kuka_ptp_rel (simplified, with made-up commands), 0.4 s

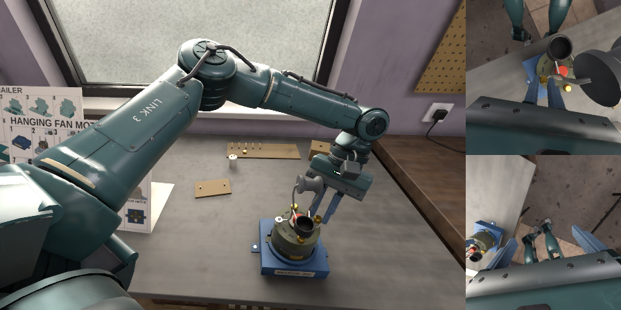R joints 108 65 -84 122 -71 105 -98, 351 -260 284, 1 0 -100, -37 -93 0, 110. L joints 104 10 -117 74 129 -87 47, 439 45 147, -40 4 -92, 12 99 0, 18. Torso joints 436. Base. Camera 101 49 527, 66 44 -61, 55 -83 0

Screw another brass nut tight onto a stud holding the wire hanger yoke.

R: PTP_REL {A1 0.06, A2 -0.20, A3 0.01, A4 -0.04, A5 0.06, A6 0.05, A7 0.17}
L: PTP_REL {A1 0.61, A2 -6.25, A3 1.60, A4 3.71, A5 -14.03, A6 -5.53, A7 -35.57}
L: GRIP(0.3)
